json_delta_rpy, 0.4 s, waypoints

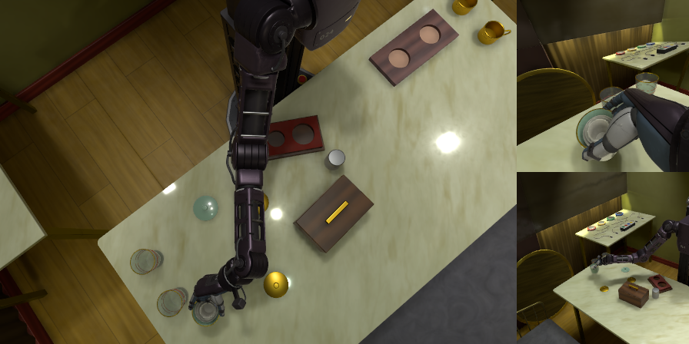R 433 -641 123, 51 -55 -66, -75 -66 -4, 47, tips 12 -1 105, 13 79 107, 5 37 54, -8 33 49, -18 33 45. Base. Camera 380 -416 1043, -15 11 -98, 62 78 -1

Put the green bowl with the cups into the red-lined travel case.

{"arm": {"position": {"x": 0.6, "y": 0.4, "z": 75.4}, "rotation": {"roll": -0.2, "pitch": 0.0, "yaw": 0.0}, "grip": 0.39, "thumb": {"thumb_x": 3.0, "thumb_y": 17.0, "thumb_z": 1.0}, "index": {"index_x": 0.1, "index_y": -15.0, "index_z": 1.8}, "middle": {"middle_x": 0.0, "middle_y": 1.0, "middle_z": -1.3}, "ring": {"ring_x": 0.0, "ring_y": 1.0, "ring_z": -1.2}, "little": {"little_x": 0.0, "little_y": 1.0, "little_z": -1.1}}}
